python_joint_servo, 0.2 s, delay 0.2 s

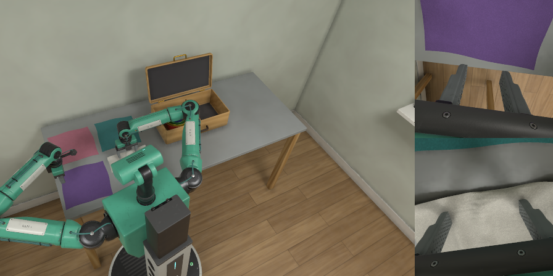R joints 109 37 -108 113 -79 79 -100, 519 -132 822, 0 0 -100, -13 -99 0, 91. L joints 111 55 -94 118 106 -95 -37, 484 241 918, 0 -1 -100, -98 20 0, 44. Torso joints 441. Base. Camera -577 311 2293, 48 -46 -75, -60 -79 11
right.servo_j([1.898, 0.638, -1.883, 1.967, -1.377, 1.371, -1.746])
right.gripper.move(0.091)
left.servo_j([1.929, 0.953, -1.641, 2.067, 1.858, -1.660, -0.650])
left.gripper.move(0.044)
torso.move(0.441)
base.move(0.000, 0.000, 0.000)

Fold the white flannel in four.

right.servo_j([1.894, 0.636, -1.887, 1.967, -1.381, 1.366, -1.745])
